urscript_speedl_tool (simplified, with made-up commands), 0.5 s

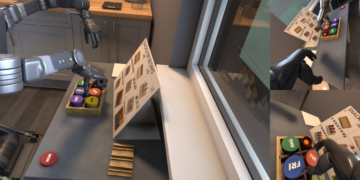R -139 576 819, 3 100 0, 71 -2 70, 65, tips 15 5 124, 24 85 126, 6 85 125, -10 42 58, -22 41 52. L -214 499 1168, 0 100 0, -68 1 73, 64, tips 15 -7 124, 24 -86 125, 6 -86 125, -10 -40 66, -21 -39 59. Base. Camera 641, 5 56 82, 100 -8 0

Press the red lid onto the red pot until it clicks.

right: speedl(in_tool([-0.085, -0.157, -0.026, 0.02, 0.01, 0.02]), a=5)
right: rq_move(70)
right: set_thumb([0.000, 0.003, 0.000])
right: set_index([-0.002, 0.000, 0.000])
right: set_middle([0.000, 0.000, 0.000])
right: set_ring([0.000, -0.001, 0.010])
right: set_little([0.000, -0.001, 0.010])
left: speedl(in_tool([0.001, -0.001, 0.000, 0.00, 0.00, 0.00]), a=5)
left: rq_move(84)
left: set_thumb([0.000, 0.000, 0.000])
left: set_index([0.000, 0.000, 0.000])
left: set_middle([0.000, 0.000, 0.000])
left: set_ring([0.000, 0.000, 0.000])
left: set_little([0.000, 0.000, 0.000])
set_base([0.000, 0.000, 0.000])
